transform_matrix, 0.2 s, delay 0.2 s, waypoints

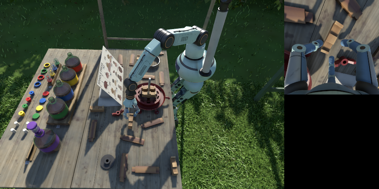R 461 495 73, 2 32 -95, 100 -4 0, 57, tips 0 -35 147, 31 18 147, -33 19 147. Base. Camera 387 1150 1165, -1 -61 -79, -100 -2 3
matrix: 0.035 0.999 0.017 0.461 0.946 -0.039 0.322 0.495 0.323 0.005 -0.946 0.073; gripper: 0.057; thumb: 0.000 -0.035 0.147; index: 0.031 0.018 0.147; middle: -0.033 0.019 0.147
base: 0.000 0.000 0.000

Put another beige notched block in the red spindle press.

matrix: 0.036 0.999 0.018 0.461 0.946 -0.039 0.323 0.495 0.323 0.005 -0.946 0.041; gripper: 0.056; thumb: 0.000 -0.036 0.147; middle: -0.032 0.018 0.147
base: 0.000 0.000 0.001
